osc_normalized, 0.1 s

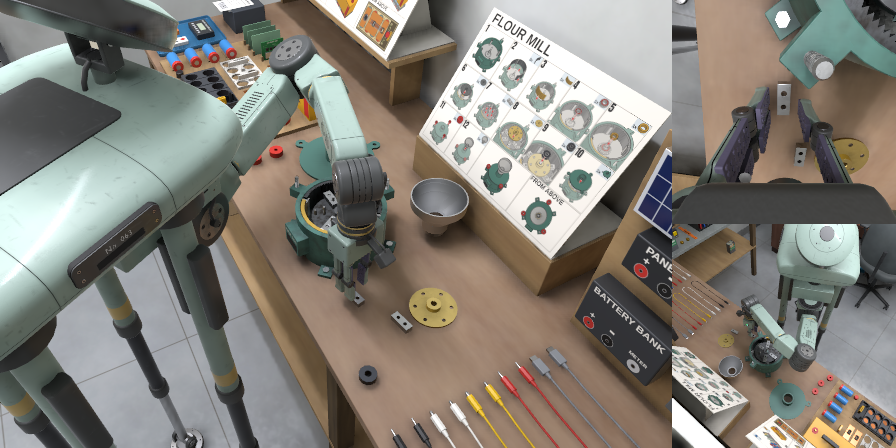R 330 -285 851, 0 0 -100, 95 -30 0, 30. Base. Camera -224 -598 1651, 59 38 -71, 53 -85 0

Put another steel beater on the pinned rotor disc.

[0.000, 0.000, 0.000, 0.000, 0.000, 0.000, 0.50, 0.000, 0.000, 0.000]
